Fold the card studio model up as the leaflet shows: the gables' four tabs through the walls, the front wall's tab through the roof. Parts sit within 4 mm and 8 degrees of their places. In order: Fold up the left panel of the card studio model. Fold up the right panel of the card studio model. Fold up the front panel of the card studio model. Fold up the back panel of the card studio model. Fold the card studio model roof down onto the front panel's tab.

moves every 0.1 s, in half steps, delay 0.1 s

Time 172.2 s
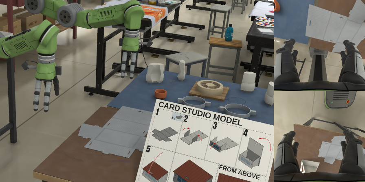C522 R425670631500600500510500600126t518426647i518574647m482574647r482426647e364633670 L499663707500600500490500400126t518574647i518426647m482426647r482574647e431616740

R497498501 L497498503
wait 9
B503500499
B512499495
B524498491
B534497487
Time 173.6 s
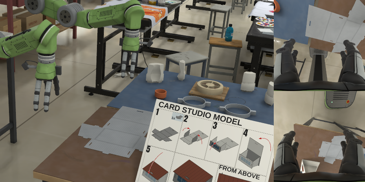C522 R426669630500600500510500599126t518426647i518574647m482574647r482426647e366633669 L500662706500600500490500401126t518574647i518426647m482426647r482574647e433616739

B542496484
R511504499 B546495482
B546496483
B542496484
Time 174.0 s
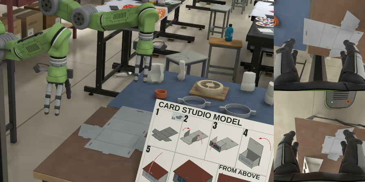C522 R441670622500600500516500599126t518426647i518574647m482574647r482426647e384633664 L520663694500600500485500401126t518574647i518426647m482426647r482574647e455616730

B535497486
B525498490
B514499495
hold
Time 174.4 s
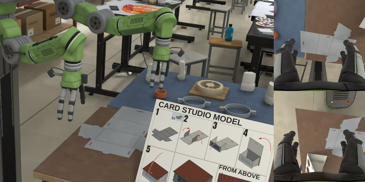C522 R451670616500600500519500598126t518426647i518574647m482574647r482426647e392633661 L531664685500600500481500402126t518574647i518426647m482426647r482574647e465616725

hold
hold
hold
hold
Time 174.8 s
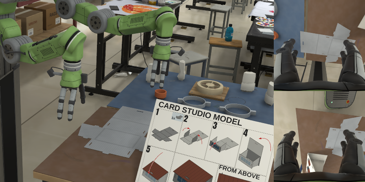C522 R450670616500600500519500598126t518426647i518574647m482574647r482426647e393633661 L531663685500600500481500402126t518574647i518426647m482426647r482574647e466616724

hold
hold
hold
hold
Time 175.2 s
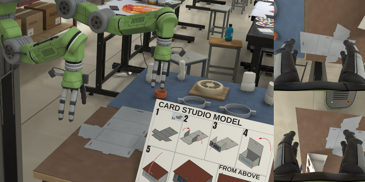C522 R451670616500600500519500598126t518426647i518574647m482574647r482426647e393633660 L532663685500600500481500402126t518574647i518426647m482426647r482574647e467616724

R515502505501488498500t500503500i500498500m500498500r500502500 L489502501498490499500t500497500i500503500m500503500r500497500
R538506506499476497500t500508500i500492500m500492500r500508500e521498486 L487506500496480501500t500492500i500509500m500509500r500491500
R552510507499470497500t500512500i500488500m500488500r500512500e527492484 L486512497495476503500t500488500i500512500m500512500r500488500
R558510509499468497500t500511500i500489500m500489500r500511500e528494484 L486514497497474503500t500489500i500511500m500511500r500489500
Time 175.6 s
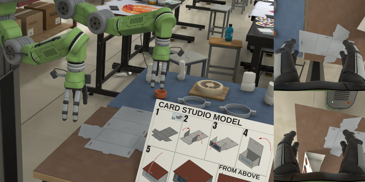C522 R454671616500600500511500599125t518430647i518571647m482571647r482429647e395633659 L530664685500600499488499401125t518571647i518430647m482430647r482570647e466617725

R560512516499466496500t500508500i500489500m500489500r500511500e530498485 L482516496497472503500t500492500i500511500m500511500r500489500
R560510522499464496500t500506500i500489500m500489500r500511500e531506489 L478512495495470503500t500494500i500511500m500511500r500489500e496512499
R556510527498460493500t500504500i500489500m500489500r500511500e530510491 L476514496494468504500t500495500i500511500m500511500r500489500
R554512535498458493500t500505500i500489500m500489500r500511500e527510496 L476516496494464504500t500495500i500511500m500511500r500489500e495512503
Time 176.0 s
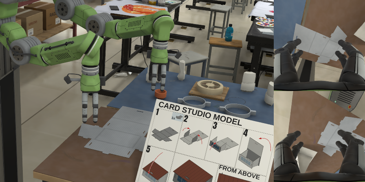C522 R467674619502600500486500599098t518442647i518556647m482556647r482444647e402632656 L527667683498600496509496400098t518558647i518444647m482444647r482556647e464621726

R551514544497456495500t500507500i500489497m500489497r500511497 L476516496494464504500t500493500i500511500m500511500r500489500
R545512549497456495500t500508500i500489493m500489493r500511493 L477514494494464504500t500492500i500511500m500511500r500489500
R534516556496454492500t500509499i500488487m500488487r500512487 L476520496494464506500t500491500i500512500m500512500r500488500
R524516561496454492500t500509497i500488486m500488486r500512486 L476518496494462506500t500491500i500512500m500512500r500488500
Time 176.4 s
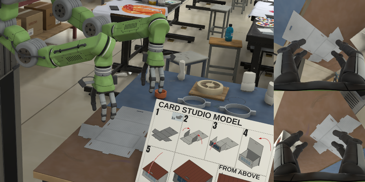C522 R479677627505600500455502589076t518449647i518542644m482542644r482458644e407634656 L522671681497600491535493407077t518550647i518457647m482457647r482543647e460625727

R510516566497454495500t500509493i500490490m500490490r500510490 L476518496494462506500t500491500i500512500m500512500r500488500
R496514568497454495500t500509490i500497495m500497495r500503495 L475518494496462507500t500492500i500505500m500505500r500495500
R483514570496456494500t500511487i500497499m500497499r500503499 L475518494495464509500t500489500i500505500m500505500r500495500
R471516568496456494500t500511490 L477518494495464509500t500488500
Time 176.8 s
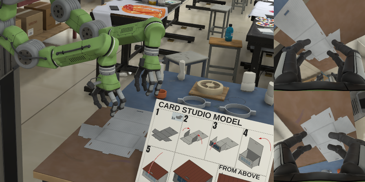C522 R482680641508600499428506569052t518461641i518529631m482529631r482470631e403636660 L518675680495599486560491421054t518540647i518469647m482469647r482531647e457631729

R460516565495456496500t500510499i500490497m500490497r500510497 L478516495496464507500t500492498i500515496m500515496r500485496
R452514562497458497500t500494505i500499500m500499500r500501500 L478516495496466507500t500498500i500501500m500501500r500499500
R448514556497460497500t500496501 L478516495495468509500t500499500
R443514551497462497500t500499495 L478514495497470509500
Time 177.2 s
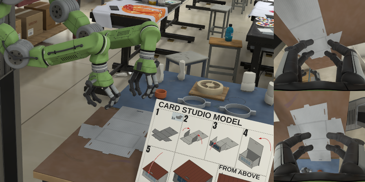C522 R474684654512599499410511542036t518471635i518524629m482524629r482476629e392638663 L513679678494598481579493439035t518529646i518478645m482478645r482522645e454635731

R441514546497464497500t500505494 L480514496497472508500
R441512539497468497500t500504497 L482512496497474508500t500499500i500499500m500499500r500501500
R443512532496470499500t500505499i500490496m500490496r500510496e442510491 L484512497497474508500e497504503
R451510526496474499500t500501500i500501500m500501500r500499500 L486510497498478506500
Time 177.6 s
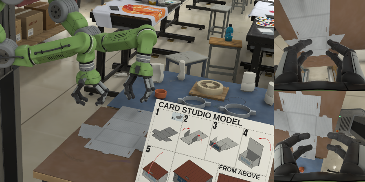C522 R462687664515599499403515517040t518471630i518527631m482527631r482473631e377638663 L509682677492597478591497458040t518528647i518472647m482472647r482528647e451638732

R472506516498484499500 L490506499497488503500
R489502507 L496500501497496501500
hold
R499498502500500500500r500499500
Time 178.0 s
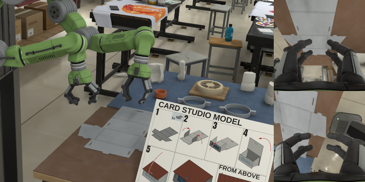C522 R456688667516599499401516504039t518472630i518527630m482527630r482473630e370639661 L507683676492597475595500467040t518528647i518472647m482472647r482528647e450639733

R497498501
hold
hold
hold
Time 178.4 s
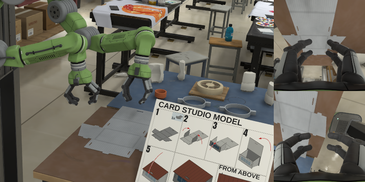C522 R456688667516599499401516504040t518472630i518528631m482528631r482472630e370639661 L508684676492597475595500467040t518528647i518472647m482472647r482528647e450639733

hold
R497500503 L497498503
hold
hold
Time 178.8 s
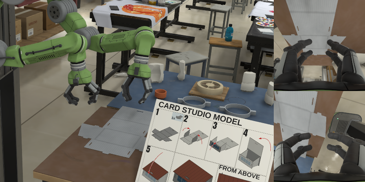C522 R455688667516599499401516504040t518472630i518528631m482528631r482472630e370639661 L507683676492597475595500467040t518528647i518472647m482472647r482528647e449639733

hold
R497502501 L497502501
R499512502e502514501 L497514501e501514498
R499528502e502532501 L499530502e501530498
R499544502e502544501 L499542502e500542500
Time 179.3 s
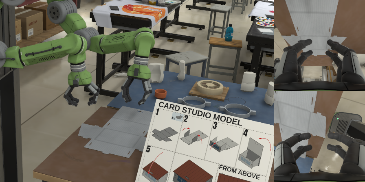C522 R455690668516599499401516504040t518472630i518528631m482528631r482472630e370640661 L507686676492597475594500467040t518528647i518472647m482472647r482528647e449640733

R500552500e500546500 L499550502e500546500
R497550501e500546500 L497550501e500546500
R497546501e500546500 L497546501e500544500
R497544501e500544500 L497542501e500544500
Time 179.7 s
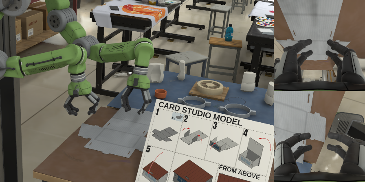C522 R455701667516599499401516504040t518472630i518528631m482528631r482472630e370650661 L507696676492597475595500467040t518528647i518472647m482472647r482528647e449650733

R497542501e502544501 L497542501e500544500
R499540502e502544501 L497540501e501544498
R499540502e502544501 L499540502e501544498
R499536502e502542501 L500536500e503542499
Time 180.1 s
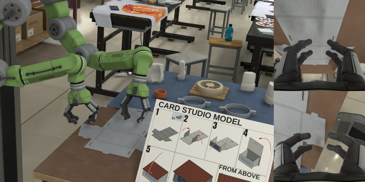C522 R455711667516599499401516504040t518472630i518528631m482528631r482472630e369659661 L507706676492597475595500467040t518528647i518472647m482472647r482528647e449659733

R497522501e502532501 L500522500e503532499
L497506501
hold
hold
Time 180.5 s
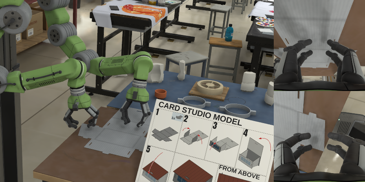C522 R455714667516599499401516504040t518472630i518528631m482528631r482472630e370665661 L507710676492597475595500467040t518528647i518472647m482472647r482528647e449666733

hold
hold
R503512499 L500514500
R506524496e509522503 L499530497e500500500
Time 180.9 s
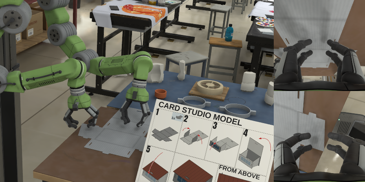C522 R455715667516599499401516504040t518472630i518528631m482528631r482472630e370665661 L507710676492597475595500467040t518528647i518472647m482472647r482528647e449666733

R505524497 L499532497e497504501
R502514501500500500500 L498526499e498508499
R497508501
L495520503
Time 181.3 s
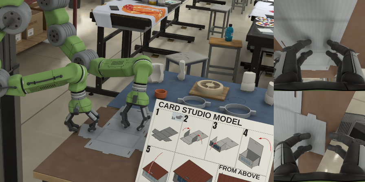C522 R456719667516599499401516504040t518472630i518528630m482528631r482472630e371669661 L507714675492597475595499467040t518528646i518471646m482472647r482528647e450666733

hold
hold
R506502500 Li500501502
R511502499 Lt500501501
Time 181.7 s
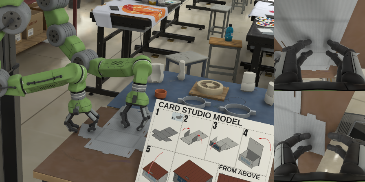C522 R456719667516599499401516504040t518472630i518528630m482528630r482472630e371669661 L507714675492597476595499467040t518528646i518471646m482472647r482528647e449666733

R515502501 L497520503499500502500
R516502501 Li500501502
R514502503i500500501m500499501 Li500501502
R510502501
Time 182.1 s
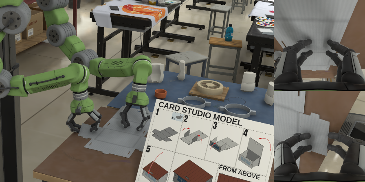C522 R458719667515599499401515504041t518472630i518529630m482529630r482472630e373670662 L507714675492597476595499468040t518528647i518472646m482472647r482528647e450666733

R508500501
R508498503 Li500501502
R508494501503500499500i500497500m500497500
R506488500505500497500
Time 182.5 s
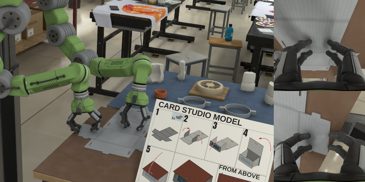C522 R459718667515599500401515504042t518472630i518531632m482531632r482472630e374670662 L507714675492597476595500468040t518528647i518472646m482472647r482528647e450666733

R509478499508502496500i500496499m500495499
R511468497511502497500i500495499m500495498
R515462494516504497500m500494498
R519462494516506497500i500494498 Li500500502
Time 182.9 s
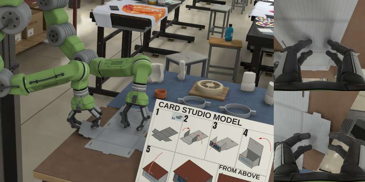C522 R459714667517598506402516506043t518472630i518531632m482531632r482472630e374669663 L507714675492597476595500468040t518529647i518473646m482472647r482528647e450666733

R524462491514508496500i500494498m500493497
R528464490514508496500i500493498
R533468490513510498500 L497522501t501499500
R534472488511512497500m500493498 Li500498503
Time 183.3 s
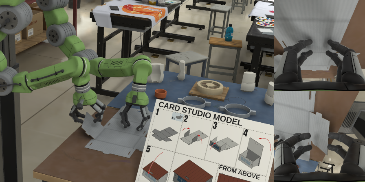C522 R463705665519597517403517514040t518472630i518529630m482529630r482472630e380668664 L507714676492597476595499468040t518529647i518473646m482472647r482528647e450666733

R516478491507508498500 L497522501499500502500t500498499i500498502
R491488495500502500500m500495500 Lt500498499
R466514506489492501500i500500501m500501501 Li500498502
R452544518480484502500i500503501m500504502
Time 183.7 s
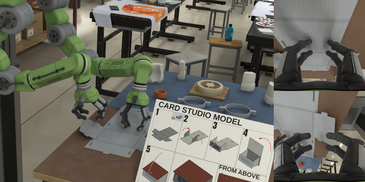C522 R464702664520596518403517517035t518472630i518524629m482523629r482472630e380667665 L508714675492597477595500467040t518528646i518472646m482472647r482528647e450666732

R458564520477486505500i500504501 Lt500499500i500499503
R475566513477490505500m500503501
R491550508484494503500
R501530503491498501500 Li500497503
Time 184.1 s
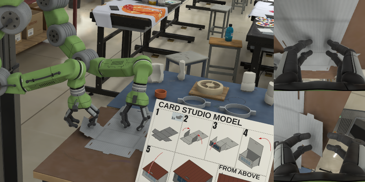C522 R456714667516599504401516505039t518472630i518527630m482527631r482472630e371668663 L507714675492597477595500468038t518528646i518473646m482472647r482528647e450666732

R502514501496500501500m500501500 Li500496503
hold
Lt500500501
hold
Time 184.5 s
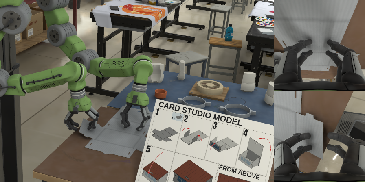C522 R456717667516599501401516504039t518472630i518528630m482528631r482472630e371669662 L508714675492597477595500468038t518527647i518473647m482472647r482528647e450666732

Li500496503
Li500496502
R504502499 Li500495502
R505502497 Lt500501500
hold
Lt500502500
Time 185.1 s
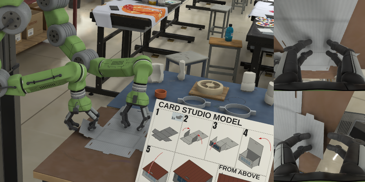C522 R456717667516599501401516504039t518472630i518528630m482528631r482472630e371669662 L508714675492597477595500468038t518526647i518472646m482472647r482528647e450666732

R502500501
hold
R510502501 Lt500502501
R529508501497500501500 Lt500503501
R537504502 Li500495503
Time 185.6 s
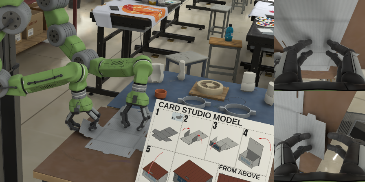C522 R458717667516599501401516504039t518472630i518528630m482528631r482472630e372670662 L508714675492597477595500468038t518527646i518473646m482472647r482528647e450666732

R527488501504500499500 Li500494503
R515472499513502498500
R512466496516504497500
R515464492516506495500 Lt500504501
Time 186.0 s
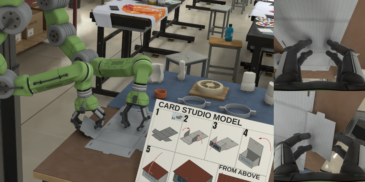C522 R463714667516598506401516506040t518472630i518528631m482528631r482472630e378670663 L508714675492597477595500468038t518527646i518472646m482472647r482528647e450666732

R520464492516508497500
R525468487504518501500
R531478483480540508500 Li500493503
R540484482470544507500 Lt500504501
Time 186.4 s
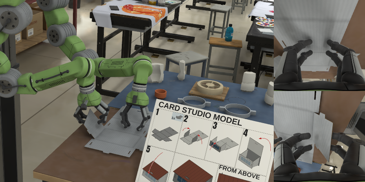C522 R467707665518598509403516518040t518472630i518528631m482528631r482472630e382669664 L507714675492597477595500468038t518527646i518473646m482472647r482528647e450666732

R554480490478526497500
R561484493
R563494489 Lt500505501
R562504485501500503500
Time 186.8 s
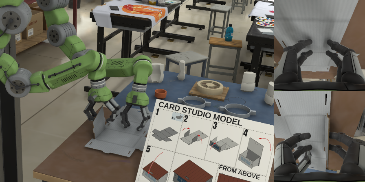C522 R478704662518598493407519532040t518472630i518528631m482528631r482472630e393668663 L507714675492597477595500468038t518527646i518473646m482472647r482528647e450666732

R556514483503500505500 Li500492503
R552524484504500508500
R545534485503500509500
R535540489503500511500
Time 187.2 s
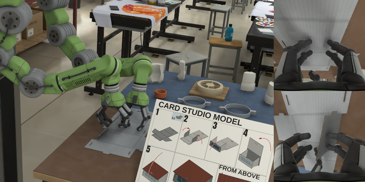C522 R490708659513599496406514532040t518472630i518528631m482528631r482472630e407667663 L508714675492597477595500468039t518528646i518472646m482472647r482528647e450666732

R527542490503500509500 Li500492503
R517536493504500508500m500499500
R507526498503500505500
R500516500 L492518504
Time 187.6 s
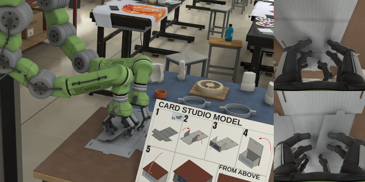C522 R495716657505600498406506532040t518472630i518528631m482528631r482472630e416667662 L508714675492597477595500468040t518528646i518472646m482472647r482528647e450666732

R495508503500500500500 L491514503
R491504503 L488512504
R488504504 L483512507
R484502505m500502501 L480512508i500489503
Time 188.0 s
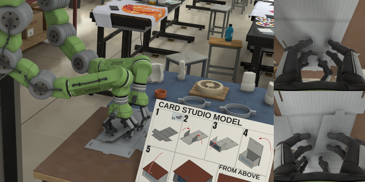C522 R494717657505600498406505532038t518472630i518527630m482526630r482472630e415668662 L507714676492597476595500468040t518531647i518475646m482472647r482528647e448667733

R479502508i500502501 L476512509t500500501
R478500510 L472512510t500497500i500487503
R478500510i500502501m500503501 L471512511t500496500i500486503
R479500508m500502501r500501500 L473512510t500496500
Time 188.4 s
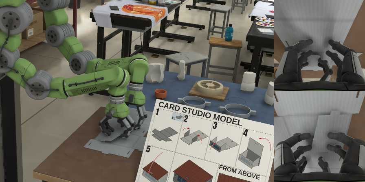C522 R490717658505600498406505533040t518472630i518528630m482528630r482471630e412669662 L503714677492597476595499467041t518532648i518474647m482472647r482528647e446668734

R479502508i500500501m500501500r500502500 L475514511t500497499i500487502
R480502508i500499500 L473512510
R479502508 L473512510t500498499
R479500506m500500501r500503500 L476512509i500486502
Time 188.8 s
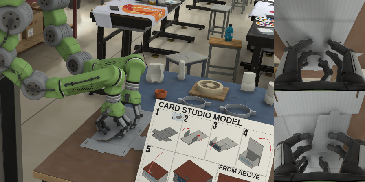C522 R486717660505600498406505533040t518472630i518528631m482529631r482470631e408669663 L499714678492597476595500467038t518528647i518474647m482472647r482528647e443670736

R481502506m500499500 L478512510i500486502
R485502506r500503500 L480514508i500486502
R490502505r500503500 L483518507i500485502
R492502504 L487520506t500501500
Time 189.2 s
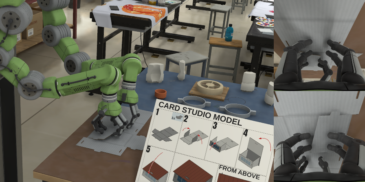C522 R483717661505600498406506533039t518472630i518528631m482528631r482471631e405670663 L496714679492597476595500467038t518527647i518473646m482472647r482528647e440671738

Ri500501500 L490520505i500485503
Rr500504500 L490520505
hold
Rr500505499 Li500484504
R506498500499500496500 Li500483504
R525492496494500485500
